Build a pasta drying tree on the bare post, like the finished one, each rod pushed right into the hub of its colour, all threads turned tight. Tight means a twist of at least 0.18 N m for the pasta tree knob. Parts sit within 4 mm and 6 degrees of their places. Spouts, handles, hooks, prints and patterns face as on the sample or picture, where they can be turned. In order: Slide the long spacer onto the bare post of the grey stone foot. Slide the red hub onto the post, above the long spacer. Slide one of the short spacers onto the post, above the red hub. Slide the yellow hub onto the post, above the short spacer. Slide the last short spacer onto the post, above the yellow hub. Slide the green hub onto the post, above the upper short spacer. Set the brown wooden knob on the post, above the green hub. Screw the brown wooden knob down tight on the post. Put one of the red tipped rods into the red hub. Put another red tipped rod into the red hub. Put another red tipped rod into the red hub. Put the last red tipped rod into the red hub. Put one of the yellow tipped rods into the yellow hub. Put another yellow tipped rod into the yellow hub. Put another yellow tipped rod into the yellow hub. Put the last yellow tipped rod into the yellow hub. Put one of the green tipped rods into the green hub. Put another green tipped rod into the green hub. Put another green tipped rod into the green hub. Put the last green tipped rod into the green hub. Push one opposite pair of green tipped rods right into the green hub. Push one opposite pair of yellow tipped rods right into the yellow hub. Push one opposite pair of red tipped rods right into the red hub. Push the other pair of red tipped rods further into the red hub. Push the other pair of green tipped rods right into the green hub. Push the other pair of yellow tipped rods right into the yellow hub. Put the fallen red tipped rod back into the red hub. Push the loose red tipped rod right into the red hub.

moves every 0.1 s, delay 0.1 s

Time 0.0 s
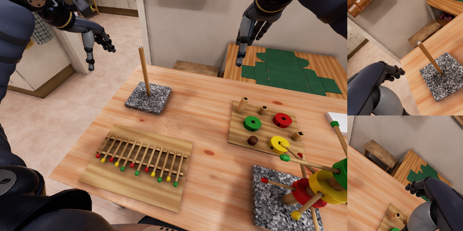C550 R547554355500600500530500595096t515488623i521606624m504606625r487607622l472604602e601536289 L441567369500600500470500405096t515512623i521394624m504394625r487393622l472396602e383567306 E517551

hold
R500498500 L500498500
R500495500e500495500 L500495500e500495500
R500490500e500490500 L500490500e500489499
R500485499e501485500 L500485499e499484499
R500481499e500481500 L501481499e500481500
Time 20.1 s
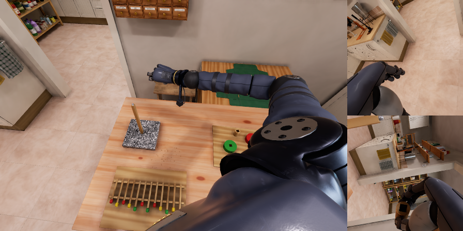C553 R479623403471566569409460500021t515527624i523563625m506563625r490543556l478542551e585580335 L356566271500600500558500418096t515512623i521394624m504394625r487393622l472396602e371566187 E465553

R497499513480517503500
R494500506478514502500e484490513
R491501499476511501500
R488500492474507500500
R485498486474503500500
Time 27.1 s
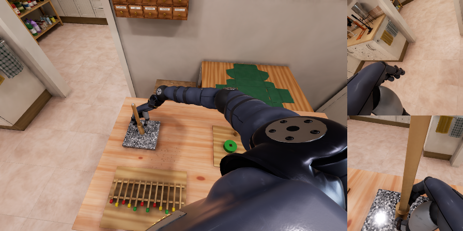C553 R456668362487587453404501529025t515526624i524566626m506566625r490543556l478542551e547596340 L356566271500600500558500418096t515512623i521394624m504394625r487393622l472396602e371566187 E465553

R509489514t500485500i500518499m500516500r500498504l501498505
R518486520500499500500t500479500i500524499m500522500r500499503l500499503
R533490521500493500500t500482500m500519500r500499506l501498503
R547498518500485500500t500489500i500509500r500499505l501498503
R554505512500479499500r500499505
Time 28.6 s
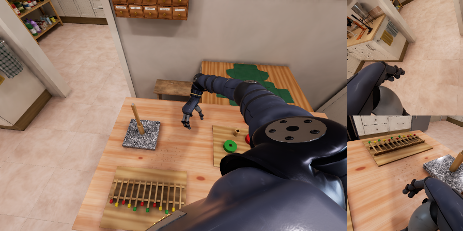C553 R532670367534587464420506441078t515500624i524593625m506593625r490540566l478539560e562590341 L356566271500600500558500418096t515512623i521394624m504394625r487393622l472396602e371566187 E465553

R557501487498475498500
R557501487497474498500
R557500487497474498500
R555500486498474498500
R555500486498473499500
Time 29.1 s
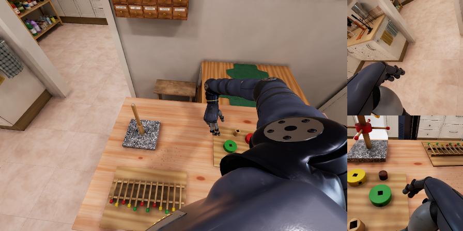C553 R565670361550585482458506410078t515500624i524593625m506593625r490540566l478539560e575585339 L356566271500600500558500418096t515512623i521394624m504394625r487393622l472396602e371566187 E465553

R555500486497473499500
R554500486497474499500
R553502486498474500500
R552504486498474500500
R545509487498476499500
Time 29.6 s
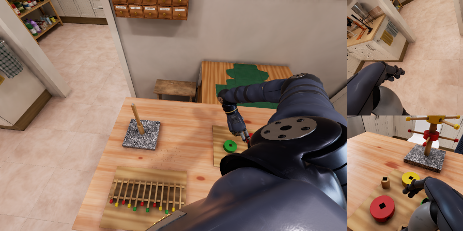C553 R595671354554584506508502400078t515500624i524593625m506593625r490540566l478539560e591577332 L356566271500600500558500418096t515512623i521394624m504394625r487393622l472396602e371566187 E465553

R536514490499479499500
R521513495499487500500e503498498
R508510498500496500500
hold
R500502499
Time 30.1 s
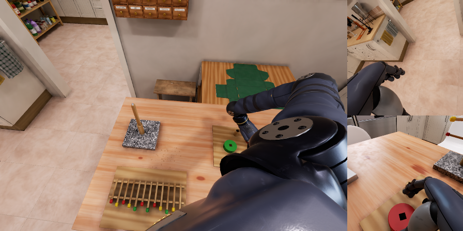C553 R608677350551584518533500406078t515500624i524593625m506594625r490540566l478539560e596574329 L356566271500600500558500418096t515512623i521394624m504394625r487393622l472396602e371566187 E465553

R500500500
R500500500500500500500
hold
R499505500
R499510500
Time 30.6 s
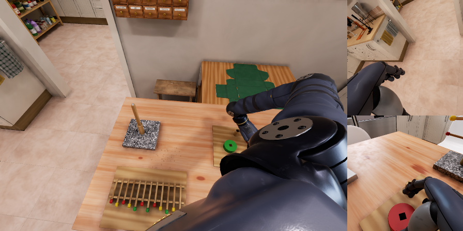C553 R608677351552584518533500406078t515500624i524593625m506594625r490540566l478539560e596574329 L356566271500600500558500418096t515512623i521394624m504394625r487393622l472396602e371566187 E465553

R499515500
R499518501
R499515500
R500509500
R500504500
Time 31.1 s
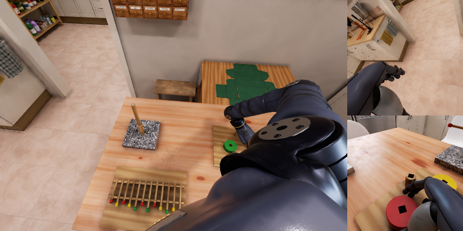C553 R608685351552584518533500405078t515500624i524593625m506594625r490540566l478539560e592580330 L356566271500600500558500418096t515512623i521394624m504394625r487393622l472396602e371566187 E465553

hold
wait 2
Rt500505500i500495500m500495500
hold
Rt500505500i500495500
Rt500505500i500495500m500495500
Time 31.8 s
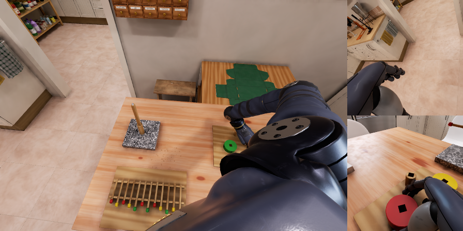C553 R608686351552584518533500406073t515503624i524590625m507592625r490540566l478539560e592581330 L356566271500600500558500418096t515512623i521394624m504394625r487393622l472396602e371566187 E465553

Rt500505500i500495500m500495500
Rt500505500i500495500m500495500
Rt500499500i500499500m499495500
Rt500501500m499499500
Rt500508500i500496500m499497499r500500499l501500499
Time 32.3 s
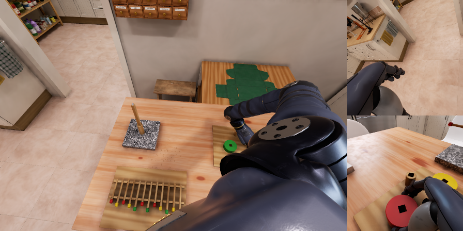C553 R608686351552584518533500406063t515507624i524585625m507585626r490540566l478539560e592581330 L356566271500600500558500418096t515512623i521394624m504394625r487393622l472396602e371566187 E465553

Rt501516499i499493500m500495499r500500497l501500497
Rt501520499i499491500m500492499
Rt501518499r500500497l501500497
Rt501518498i499490499m500490499r500500497l500500498
Rr500500497l500500498
Rr500500497l500500498
hold
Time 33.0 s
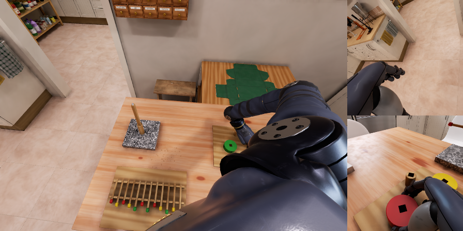C553 R608686351552584518533500406059t515509624i524583625m506584625r490540561l479539555e592581330 L356566271500600500558500418096t515512623i521394624m504394625r487393622l472396602e371566187 E465553

Rt500519498r500501497l500501498
R500498500
R500494500
R501489500t501519498r500501498l500501498
R500485500
R500485500
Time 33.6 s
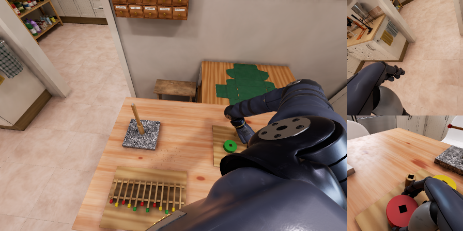C553 R608683351552584518533500406059t514509624i524583625m506584625r490541557l478541552e593579330 L356566271500600500558500418096t515512623i521394624m504394625r487393622l472396602e371566187 E465553

R500489500r499502499
R500494500
hold
hold
R497488500500505500500
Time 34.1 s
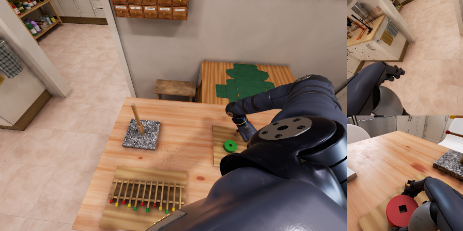C553 R608678351551584518533500406059t514509624i524583625m506584625r490543556l478541551e595575329 L356566271500600500558500418096t515512623i521394624m504394625r487393622l472396602e371566187 E465553

R491475499500512500500
R478467498501519500500
R465466498502525499500
R455467498503527499500
R449470498504527499500
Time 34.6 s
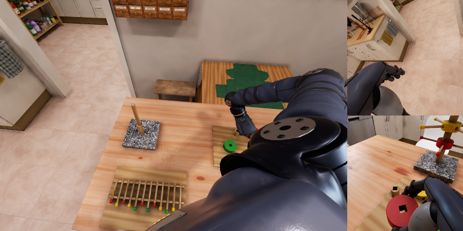C553 R598666350555583505506502400059t514509624i524583625m506584625r490543556l478541551e597570330 L356566271500600500558500418096t515512623i521394624m504394625r487393622l472396602e371566187 E465553

R447473498505527498500
R446475499505526499500
R445476500505526500500
R444477500505525500500e493496507
R444478501505525500500
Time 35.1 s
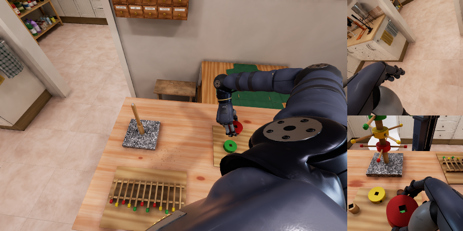C553 R569650348554583485457511410059t514509624i524583625m506584625r490543556l478541551e596568332 L356566271500600500558500418096t515512623i521394624m504394625r487393622l472396602e371566187 E465553

R444479502505525501500
R445479503504524502500
R445478504503524503500
R445478504503524503500
R445479505502523504500
